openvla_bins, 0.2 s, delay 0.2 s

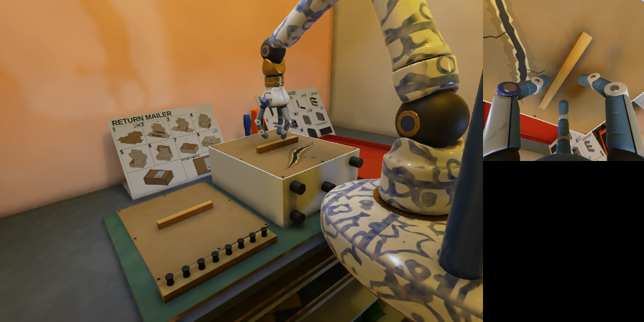R 113 -91 874, 8 93 35, -57 -25 78, 51, tips 0 -34 147, 29 17 147, -29 17 147. Base. Camera 434, -7 -93 -35

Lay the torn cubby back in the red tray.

129 137 131 128 128 128 42 128 134 128 123 126 128 133 125 128 128 128 128
